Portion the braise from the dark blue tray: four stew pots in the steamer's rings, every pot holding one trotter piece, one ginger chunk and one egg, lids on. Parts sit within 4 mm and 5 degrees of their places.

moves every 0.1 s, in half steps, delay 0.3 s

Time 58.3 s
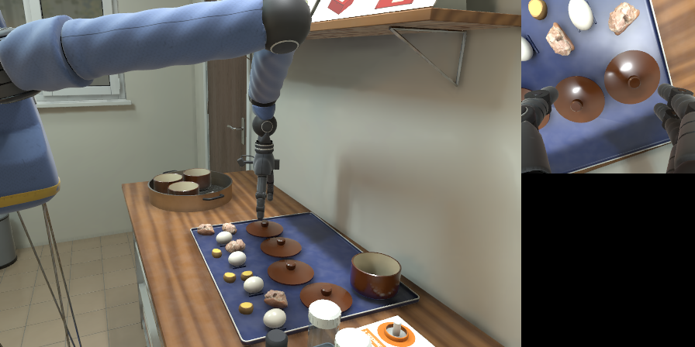C517 R507618546500600500512500599138t500418677i515579679m485580678e508484452

R575496422e495536423
R576498420e493524435
R575498422e491510445
R575496422e490508449
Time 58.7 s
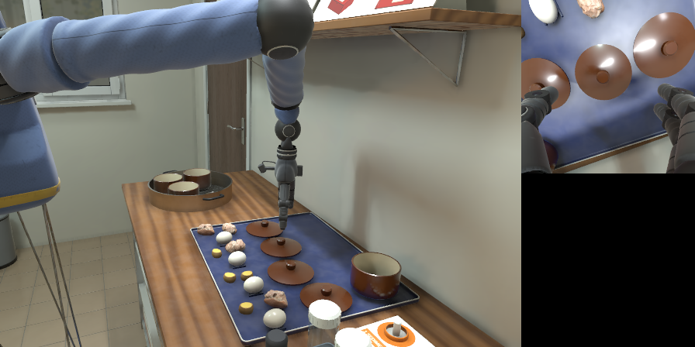C517 R524618529499600500512500599138t500418677i515579679m485580678e507486435

R573496423e491510455
R575496422e490510457
R575498422e491510463
R575496422e493506474
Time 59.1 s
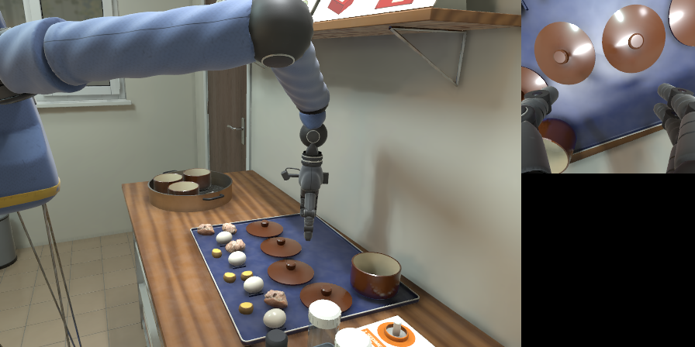C517 R540619513499600500512500599138t500418677i515579679m485580678e505489421

R575496422e494506478
R575496422e495506483
R573498421e497524483
R573496423e499532485
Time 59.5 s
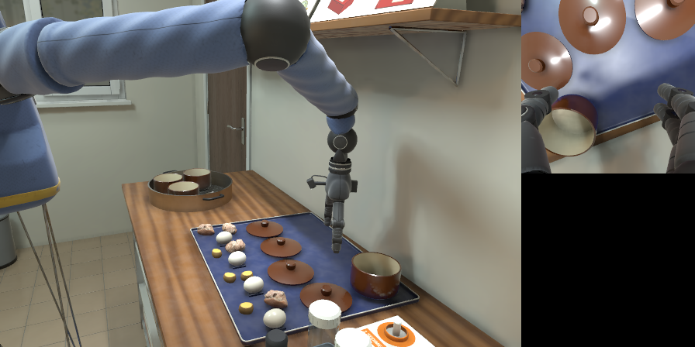C517 R557619496499600500512500599138t500418677i515579679m485580678e503490412

R563498433
R550496447
R526496471
hold
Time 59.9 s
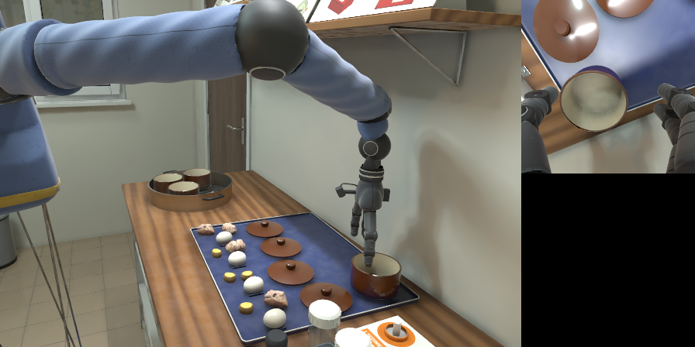C517 R573619479499600500512500599138t500418677i515579679m485580678e501494407

R498494502
hold
hold
hold
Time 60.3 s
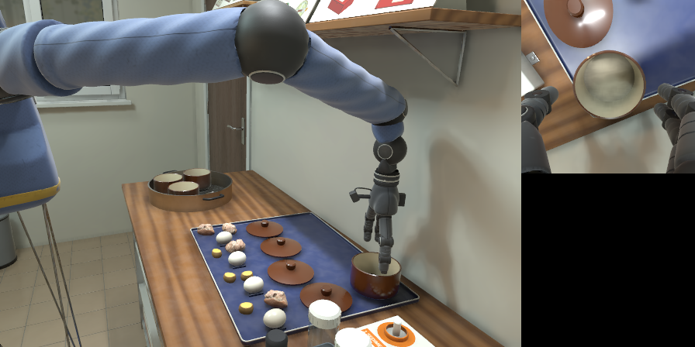C517 R578619474500600500512500599138t500418677i515579679m485580678e501495406

R496496501
R495496503
hold
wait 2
R496518499t500501500i500501500m500501500
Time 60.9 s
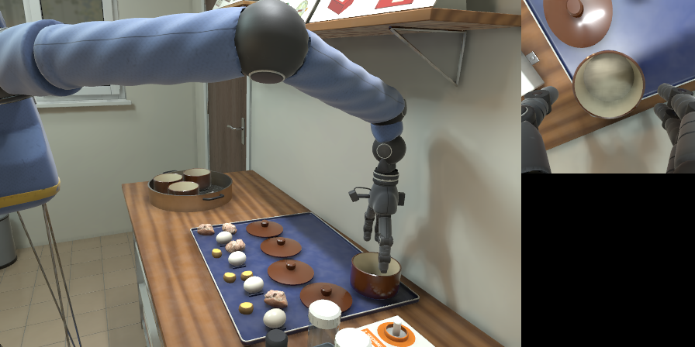C517 R578619474500600500512500599138t500418677i515579679m485580678e501495406

R496542499t500506501i500497501m500497501
R496556499t500502500i500499500m500498500
R498554500t500507501i500496501m500495501
R496542499t500513502i500490502m500490502
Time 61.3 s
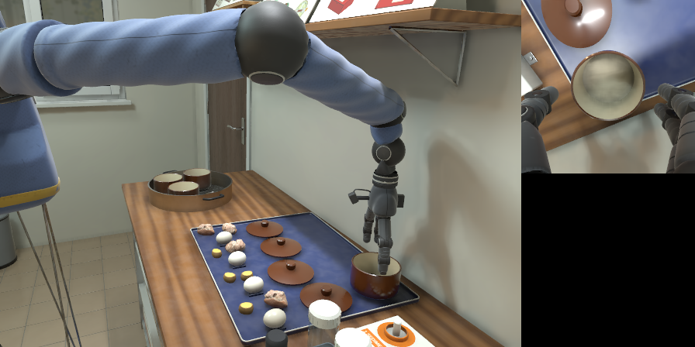C517 R578622474500600500512500599138t500419677i515579679m485580678e501495407

R496528499t500519502i500486502m500486502e504532509
R496512499t500498499i500501499m500501499
Rt500489498i500508498m500507498
Rt500487497i500509497m500508498
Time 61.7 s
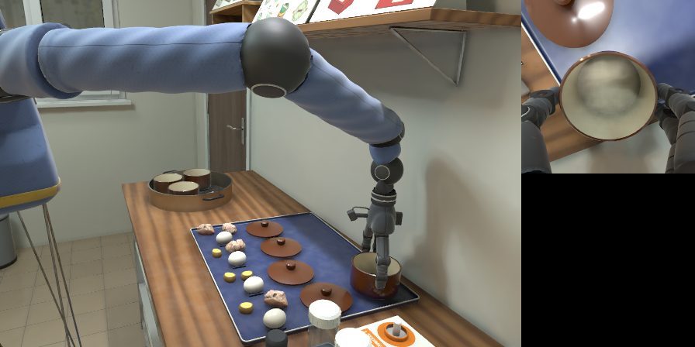C517 R578633474500600499512501599121t500429679i515573680m485573680e503501409

Rt500492498i500505498
Rt500507499i500497499m500497499
Rt500518500i500487500m500488500
Rt500515500i500487500m500487500
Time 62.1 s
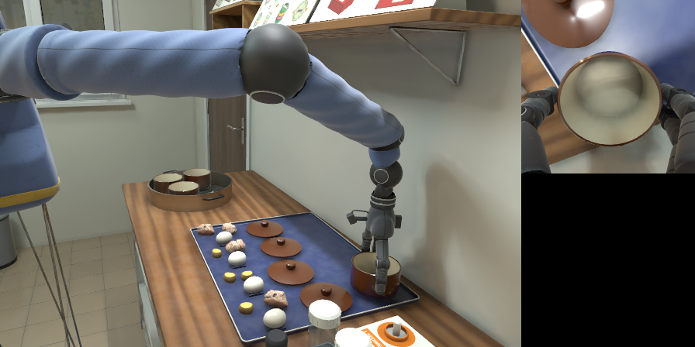C517 R578634474500600500512500599136t500420677i515578678m485578678e503503409

Ri500487500m500487500
Rt500498501i500497501m500497501
Rt500508503i500493502m500492502
Rt500518503i500488502m500487502
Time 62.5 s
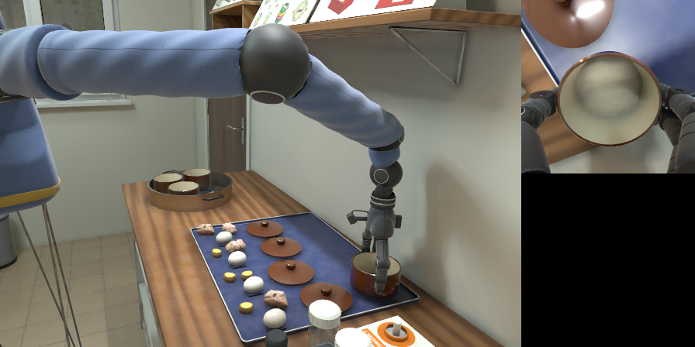C517 R578634474500600500512500599118t500430676i515570677m485571678e502503409

Rt500520502i500486502m500485502
R496494501t500522501i500483501m500482501
R498472502
R498444502i500482501
R495412505
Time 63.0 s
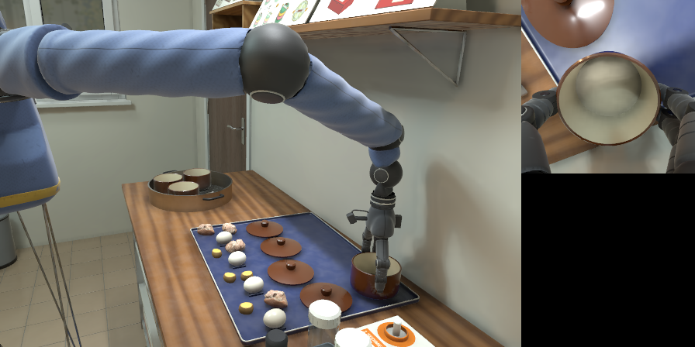C517 R578634474500600500512500599117t500429677i515569678m485570678e502503409

R487396512
R470406537e500468508
R450432563e504472519
R438462583e511486535
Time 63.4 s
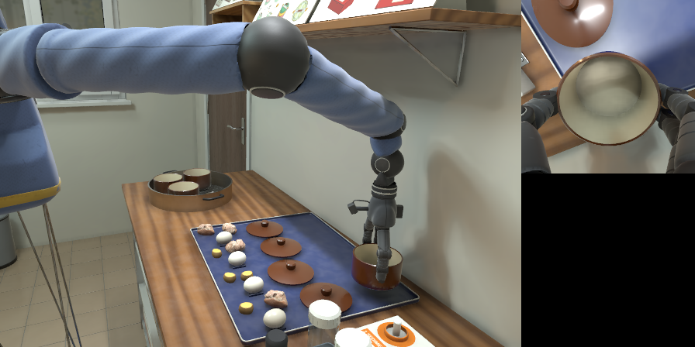C517 R578625474500600500512500599117t500430677i515569678m485570678e501500406

R434484591e514494542
R430496594e515500546
R430496592e515498548
R428494593e515502548
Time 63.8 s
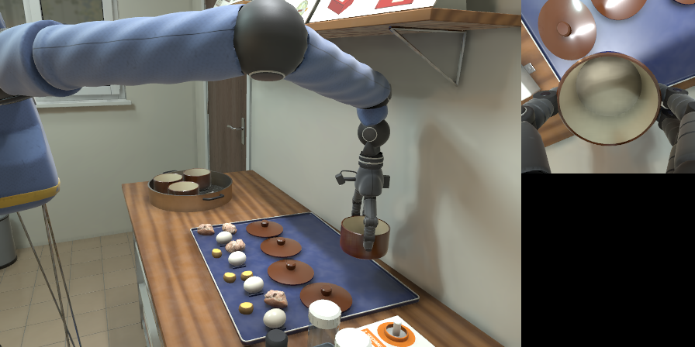C517 R570610486501600500513500599117t500430677i515569678m485570678e501494407

R428494591e514502550
R428496593e515500558
R430496592e514498562
R430496592e513502564
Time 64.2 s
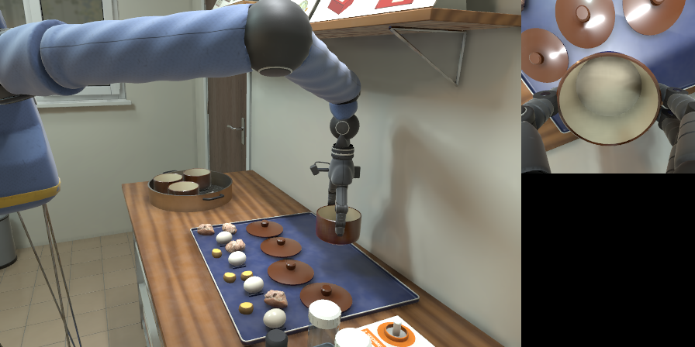C517 R556610505501600499513501599117t500430677i515569678m485570678e504493416

R430494592e513504568
R430494592e511500568
R428496591e509500575
R428496591e506486581
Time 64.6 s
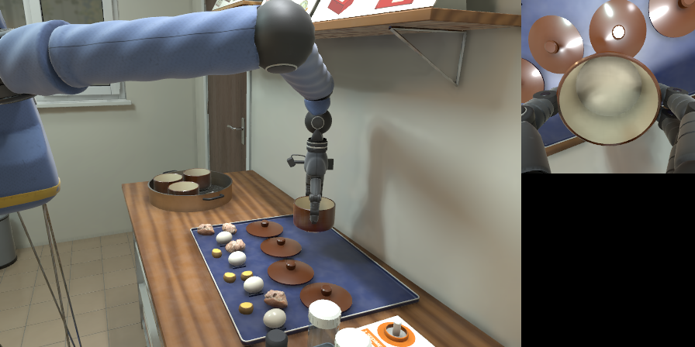C517 R541611525500600499513501599117t500430677i515569678m485570678e507492428

R430494594e502474590
R432492592e499478584
R430494592e499498586
R430496590e497504583
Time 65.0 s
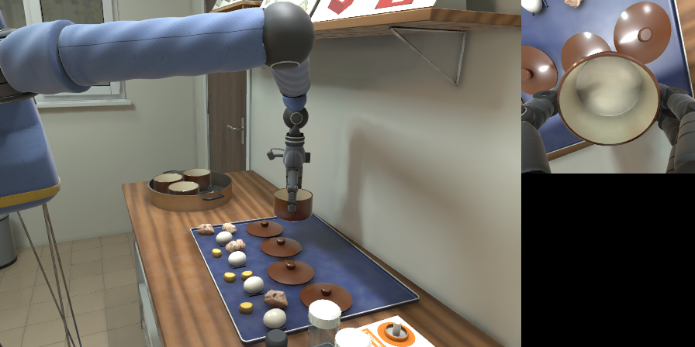C517 R527611544500600499513501599117t500430677i515569678m485570678e508490445

R430496592e494506587
R430496592e492510588
R428494593e487506591
R430494592e483502591
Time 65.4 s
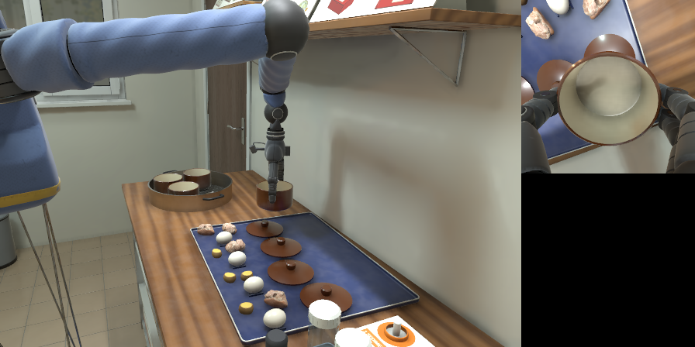C517 R513610564500600499513501599117t500430677i515569678m485570678e508487463

R428494591e481510590
R430494592e477508591
R430498592502500500500e473504592
R430496594e463484599
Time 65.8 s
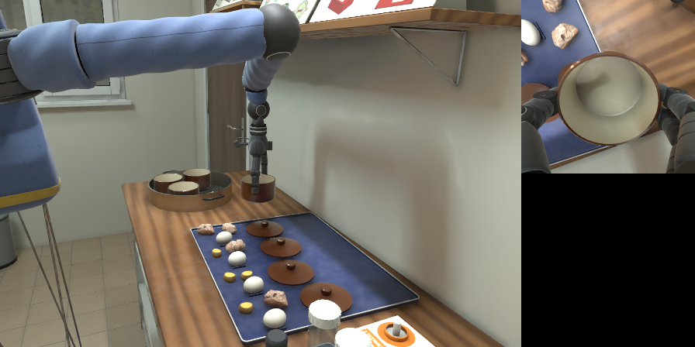C517 R499611583500600499512501599117t500430677i515569678m485570678e505488483

R430494592e456480603
R428494591e455492599
R428494591e457508591
R430494592e455516589
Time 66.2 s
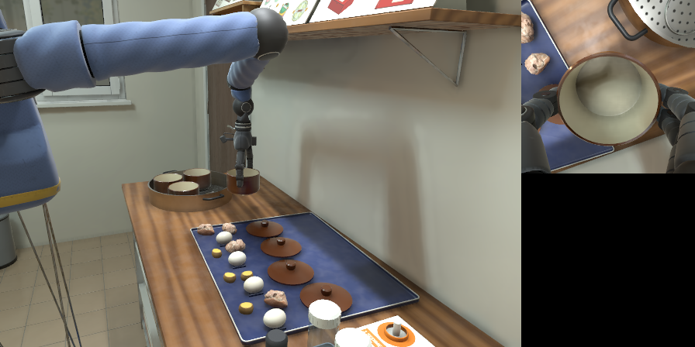C517 R484611603500600500513500599117t500430677i515569678m485570678e499487503

R430496590e448514591
R430496590
R433496588
R441500576
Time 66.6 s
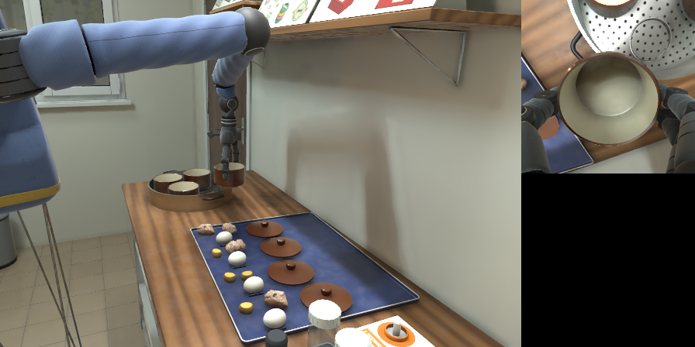C517 R470610623499600499513501599117t500430677i515569678m485570678e489486523

R453510560
R470540537e468536545
R481568521e479550532
R492578509e487556522
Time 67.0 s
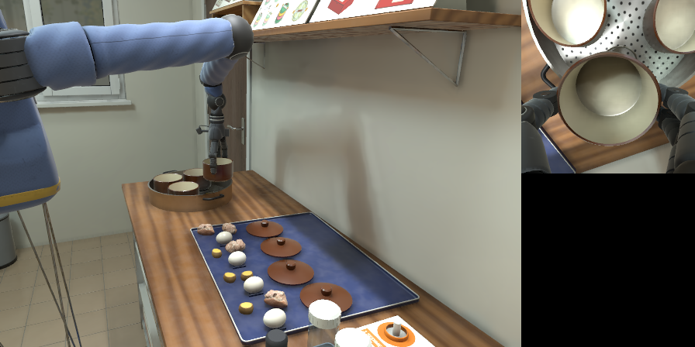C517 R457611641499600499513501599117t500430677i515569678m485570678e478489541

R496566501e493546513
R498538498
R498510500502500498500
hold
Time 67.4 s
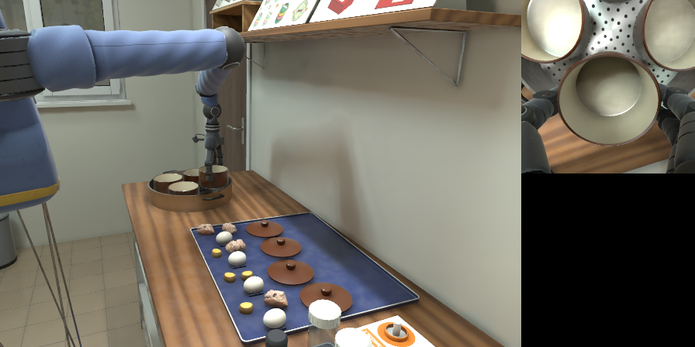C517 R453623646499600499513501599117t500430677i515569678m485570678e473497548

R496494499
hold
hold
R498496500
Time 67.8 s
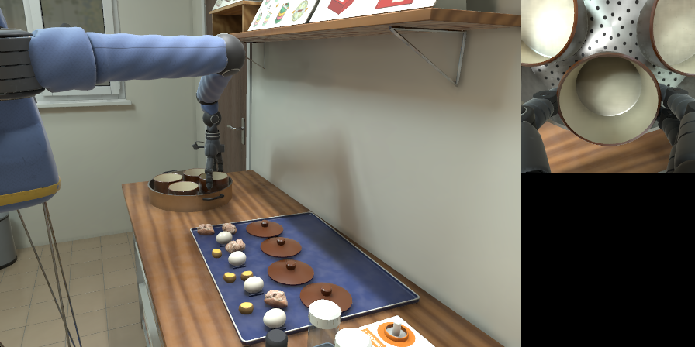C517 R453629646500600500512500599117t500430677i515569678m485570678e473500548

R498496498
hold
hold
hold
R494508501
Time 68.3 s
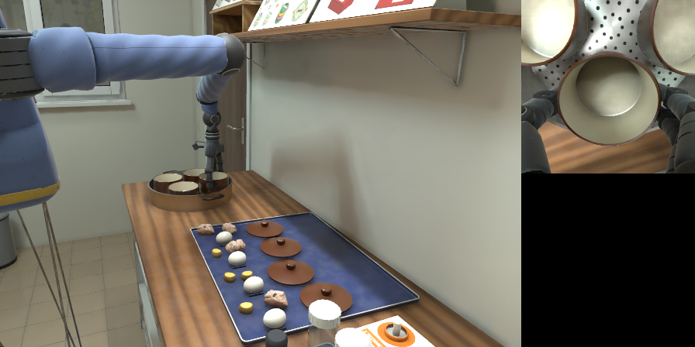C517 R453629646500600500513500599117t500430677i515569678m485570678e473500548

R494520501
R494522499
R496514499
R496504499
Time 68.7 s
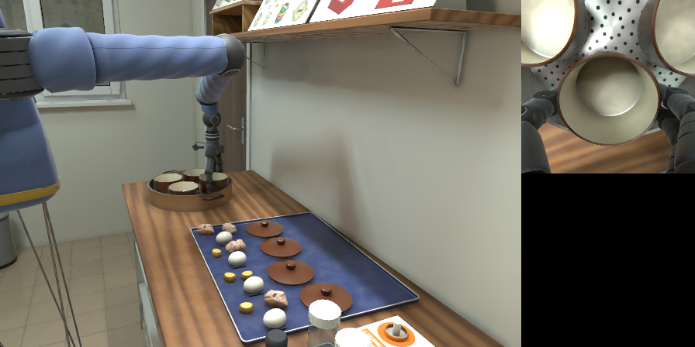C517 R452630646500600500512500599117t500430677i515569678m485570678e473501548

hold
hold
R498498500t500515501i500487501m500486501
Rt500505501i500495501m500495501
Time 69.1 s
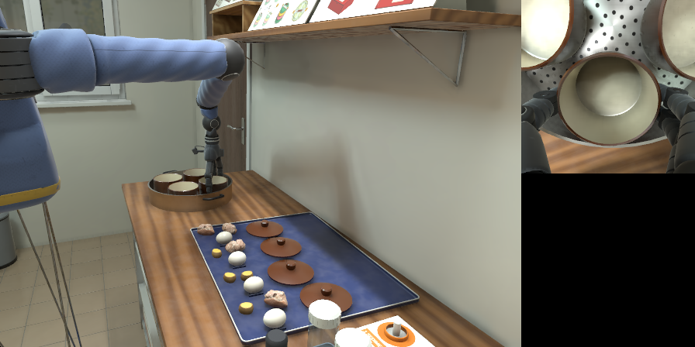C517 R452634646500600500513500599116t500430677i515569678m485570678e473504549

Rt500499500i500501500m500501500
Rt500498500i500502500m500502500
Rt500497500i500503500m500503500
Rt500496500i500504500m500504500
Rt500491500i500509500m500508500
Rt500493500i500507500m500506500
hold
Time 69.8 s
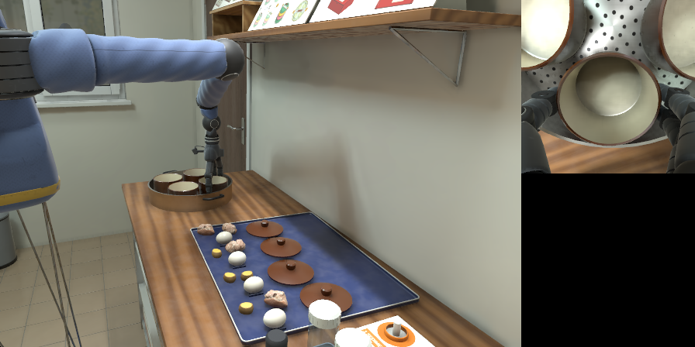C517 R452634646500600500513500599123t500427677i515572678m485573678e473504549

hold
hold
hold
R498494500
R498472500
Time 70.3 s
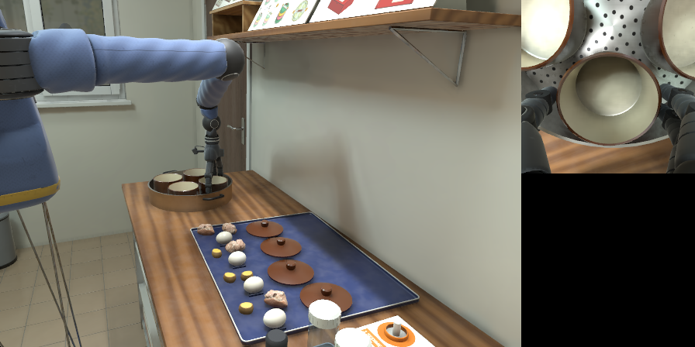C517 R452634646500600500513500599138t500419677i515579678m485579678e473504549

R498448502
R496436501e496462501
R496442499
R496462499
hold
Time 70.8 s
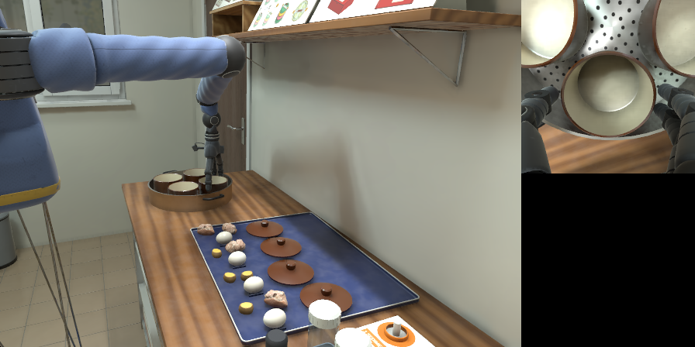C517 R453628646500600501513499599138t500419677i515579678m485579678e474501548

hold
R498498502
R497496495t500505500i500497500m500497500
R499494467t500512500i500489500m500489500
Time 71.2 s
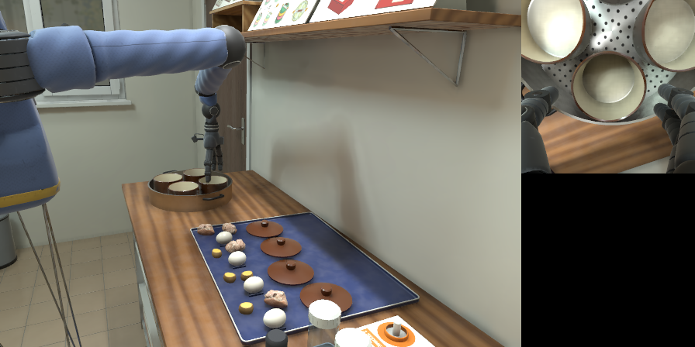C517 R452621646500600500513500599138t500419677i515579678m485579678e474495547

R501494435504500499500m500489500
R504492411506500499500t500508500i500489500m500489500
R505492399506498499500t500505500i500489500m500489500e560494416
R505492395504498501500t500504500i500489500m500489500e560490408
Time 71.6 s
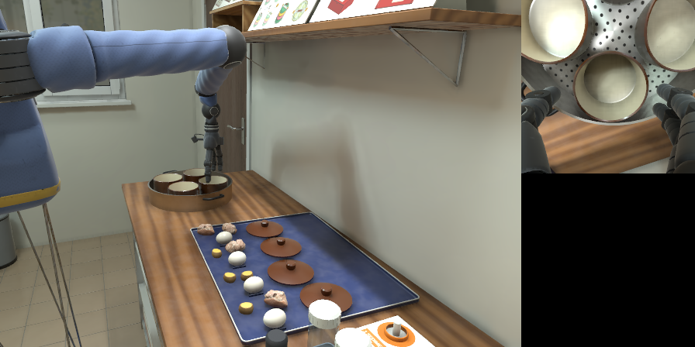C517 R452621644500600500512500599129t500424677i515576678m485576678e475495545

R503494395504500501500t500505500i500489500m500489500e556492405
R503498396504500501500t500507500i500489500m500489500e552500405
R505500397504500501500t500508500i500489500m500488500e549500402
R505502395504500501500t500509500i500488500m500488500e542500405
